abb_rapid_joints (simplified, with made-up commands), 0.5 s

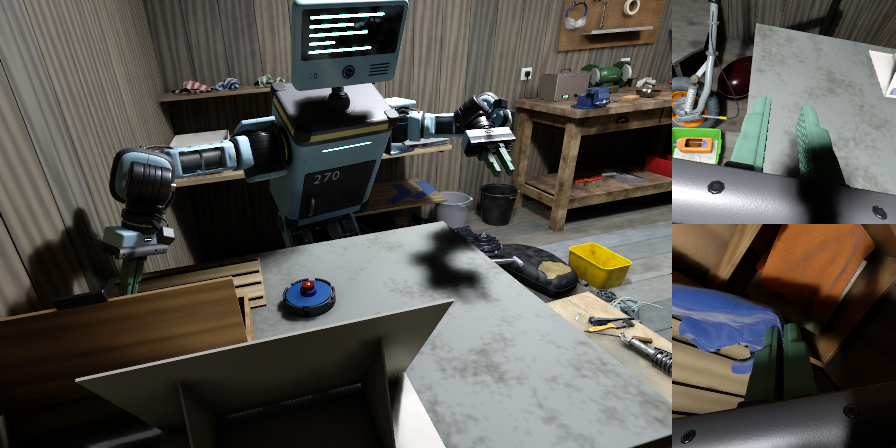R joints 140 76 -102 82 -111 93 -37, 505 -653 157, 11 -40 -91, 62 -69 38, 3. L joints 119 48 -72 114 -129 63 52, 633 163 264, 83 -29 -47, -33 -94 1, 22. Torso joints 359. Base. Camera 1261 -553 558, -83 38 -42, 44 89 -7
T_ROB_R: MoveAbsJ [140.1,76.3,-101.5,82.0,-110.8,93.1,-36.9], v10, fine, tool0;
T_ROB_R: g_MoveTo 2.6;
T_ROB_L: MoveAbsJ [119.3,48.4,-71.9,114.0,-129.5,63.4,52.5], v10, fine, tool0;
T_ROB_L: g_MoveTo 22.2;
Set_torso [359.4];
Set_base [0.0,0.0,0.0];

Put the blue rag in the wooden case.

T_ROB_R: MoveAbsJ [137.4,75.4,-102.2,78.3,-113.0,86.4,-40.8], v80, fine, tool0;
T_ROB_R: g_MoveTo 0.0;
